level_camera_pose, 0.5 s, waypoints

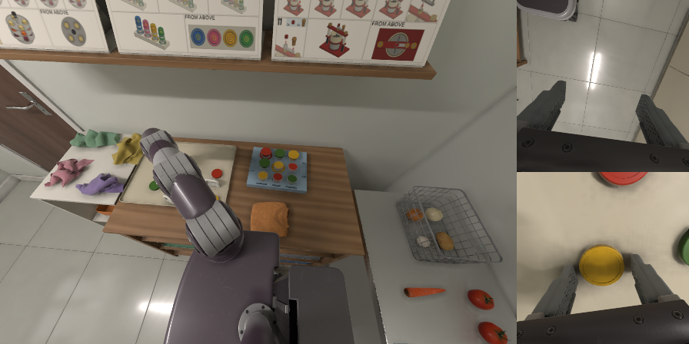R -438 822 540, 0 100 0, -76 0 -65, 71. L -410 653 -474, 0 100 0, -7 0 -100, 94. Base. Head -86 57. Camera 844, 0 84 54, 100 0 0
R390706385500600500424500435071 L398663131500600500493500400094 B500500500 E500500

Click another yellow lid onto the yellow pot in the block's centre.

R390704385499600501424500435044 E501500
